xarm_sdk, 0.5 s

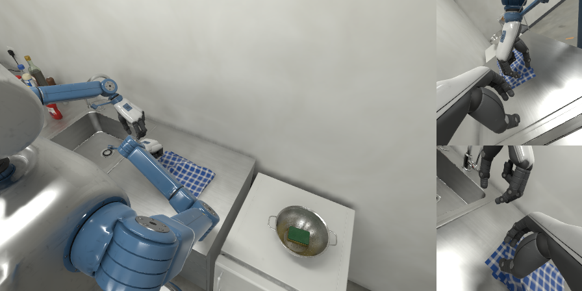R 598 242 136, 1 1 -100, 98 17 1, 44, tips 21 34 176, 33 99 178, 9 99 178, -14 57 94, -30 56 84. L 686 401 195, -1 -1 -100, 0 100 -1, 50, tips 21 -31 177, 34 -102 178, 9 -102 178, -14 -57 94, -30 -55 85. Camera -10 -437 1149, 63 29 -72, 45 -89 3
right.set_servo_cartesian([598.3, 242.3, 135.6, 179.2, -0.3, 100.1])
right.set_gripper_position(274)
right.move_thumb(21.2, 33.9, 176.4)
right.move_index(33.3, 99.3, 178.2)
right.move_middle(9.1, 99.2, 177.8)
right.move_ring(-14.2, 56.9, 93.8)
right.move_little(-30.4, 55.6, 84.5)
left.set_servo_cartesian([685.6, 400.9, 195.2, -179.4, -0.5, 179.9])
left.set_gripper_position(310)
left.move_thumb(21.0, -31.0, 176.9)
left.move_index(33.7, -101.9, 177.8)
left.move_middle(9.2, -102.0, 177.9)
left.move_ring(-14.1, -57.2, 93.9)
left.move_little(-30.0, -55.0, 84.8)

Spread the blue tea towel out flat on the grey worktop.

right.set_servo_cartesian([602.3, 252.7, 105.0, 179.0, -0.4, 94.9])
right.set_gripper_position(276)
right.move_thumb(21.3, 33.7, 176.4)
right.move_index(33.3, 99.2, 177.8)
right.move_ring(-14.0, 56.9, 94.3)
right.move_little(-30.0, 55.6, 84.5)
left.set_servo_cartesian([685.5, 401.2, 195.1, -179.4, -0.5, 179.9])
left.set_gripper_position(311)
left.move_thumb(21.2, -31.6, 176.5)
left.move_index(33.6, -101.8, 177.7)
left.move_middle(9.2, -101.9, 177.9)
left.move_ring(-14.2, -57.3, 93.9)
left.move_little(-29.5, -55.0, 84.9)
